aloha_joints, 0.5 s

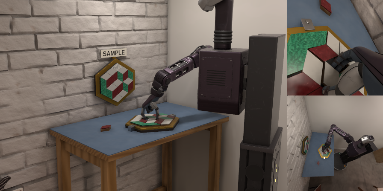R joints 96 61 -117 122 60 -57 60, 427 -198 32, -25 -4 -97, 95 18 -25, 40, tips 13 12 104, 20 65 105, 5 64 105, -9 35 50, -18 34 45. Torso joints 649. Base. Camera -275 1256 494, 45 -87 -21, -89 -46 0
[1.669, 1.073, -2.045, 2.132, 1.040, -0.987, 1.056, 0.50, 0.013, 0.012, 0.104, 0.020, 0.065, 0.105, 0.005, 0.064, 0.105, -0.009, 0.035, 0.050, -0.018, 0.034, 0.045, 0.649, 0.000, 0.000, 0.000]

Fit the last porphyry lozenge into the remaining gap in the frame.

[1.702, 1.066, -2.089, 2.134, 1.038, -0.968, 1.071, 0.61, 0.013, 0.008, 0.105, 0.020, 0.069, 0.105, 0.005, 0.070, 0.105, -0.009, 0.035, 0.054, -0.018, 0.034, 0.047, 0.648, 0.000, 0.000, 0.000]
